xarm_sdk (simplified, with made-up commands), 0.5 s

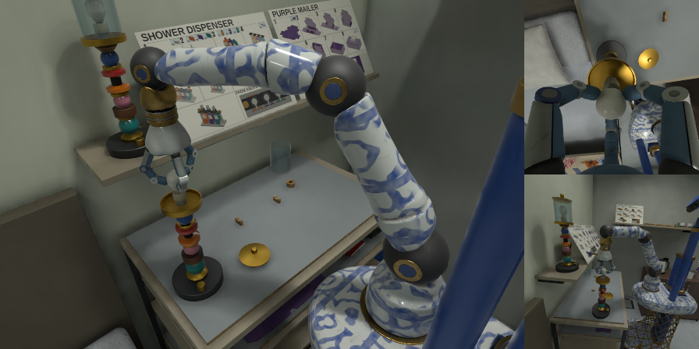R 495 241 332, 1 0 -100, -65 -76 -1, 35, tips 0 -26 133, 22 12 132, -23 12 132. Base. Camera -98 485 734, 65 -54 -54, -66 -75 -5
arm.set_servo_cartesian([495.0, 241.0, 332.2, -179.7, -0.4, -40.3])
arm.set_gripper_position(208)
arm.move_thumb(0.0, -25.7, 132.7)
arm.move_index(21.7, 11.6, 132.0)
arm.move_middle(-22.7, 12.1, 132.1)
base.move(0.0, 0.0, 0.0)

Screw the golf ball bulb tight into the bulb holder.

arm.set_servo_cartesian([494.5, 240.7, 332.9, -179.7, -0.4, -40.3])
arm.set_gripper_position(243)
arm.move_thumb(0.0, -29.3, 133.0)
arm.move_index(24.8, 13.7, 132.5)
arm.move_middle(-25.5, 13.4, 132.5)
base.move(0.1, 0.0, 0.0)
